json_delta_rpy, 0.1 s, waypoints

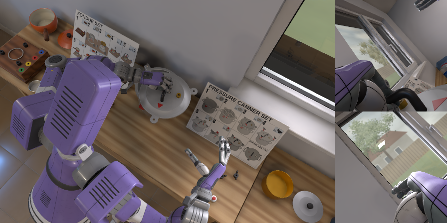R 359 -301 512, 51 86 -7, 84 -47 27, 96, tips 15 -12 123, 21 106 124, 4 106 125, -13 107 122. L 519 7 308, 43 -57 -70, -35 62 -71, 0, tips 15 -39 123, 21 -47 124, 5 -46 121, -12 -52 120. Base. Camera 43 -383 1335, 35 28 -90, 70 -72 5

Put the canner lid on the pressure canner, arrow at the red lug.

{"right": {"position": {"x": -1.2, "y": 0.1, "z": 0.4}, "rotation": {"roll": 0.1, "pitch": 0.1, "yaw": -0.2}}, "left": {"position": {"x": 14.6, "y": 27.9, "z": 1.3}, "rotation": {"roll": -0.2, "pitch": 0.4, "yaw": -1.2}, "thumb": {"thumb_x": 5.8, "thumb_y": -34.5, "thumb_z": -18.8}, "index": {"index_x": -3.0, "index_y": 19.4, "index_z": -10.5}, "middle": {"middle_x": 0.1, "middle_y": 1.9, "middle_z": -1.1}, "ring": {"ring_x": -0.5, "ring_y": 1.8, "ring_z": -1.1}}, "base": {"forward": -0.5, "left": -0.3, "turn_left": 0.0}}
